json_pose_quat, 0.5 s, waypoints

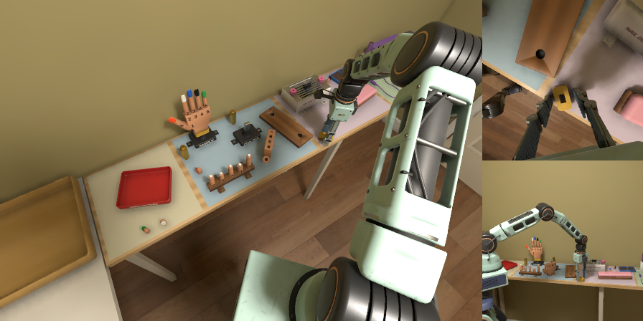R 640 -11 25, 0 1 -100, 100 7 0, 52. Base. Camera -12 154 729, 53 14 -84, 26 -96 0
{"arm": {"position": [0.640, -0.011, 0.025], "rotation": [0.003, -0.680, -0.733, -0.003], "gripper": 0.052}, "base": [0.000, 0.000, 0.000]}

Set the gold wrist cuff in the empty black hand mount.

{"arm": {"position": [0.639, -0.012, 0.025], "rotation": [0.001, -0.679, -0.734, -0.007], "gripper": 0.013}}
